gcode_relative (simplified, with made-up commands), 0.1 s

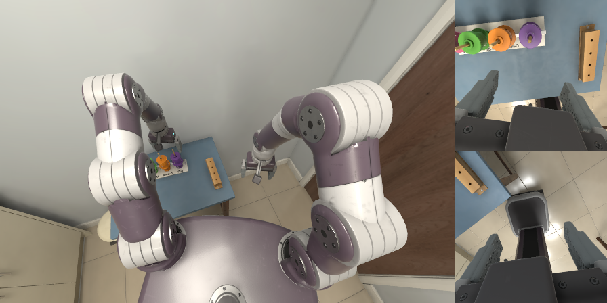R 340 -79 291, 0 0 -100, 0 -100 0, 94. L 458 318 252, 1 1 -100, 6 -100 -1, 94. Base. Camera 13 7 923, 56 5 -83, 9 -100 0

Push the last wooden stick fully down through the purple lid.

T2 G91 G1 X-4.9 Y-1.7 Z1.3 A0.0 B0.0 C0.0 S94.0
